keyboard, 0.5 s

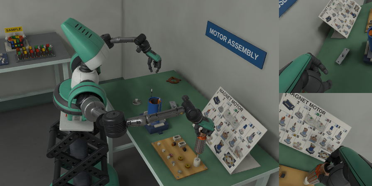R 338 943 1110, -2 99 12, 98 0 20, 12, tips 16 28 124, 15 65 125, 7 45 63, -10 43 56, -22 41 51. L 126 919 1697, 0 100 -1, -97 0 26, 8, tips 15 -31 124, 15 -63 126, 7 -44 74, -10 -40 66, -22 -39 59. Base. Camera 1161, 2 54 84, 100 -3 0

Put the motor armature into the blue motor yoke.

R> a37 r29 w32 q4 x12 L> x1
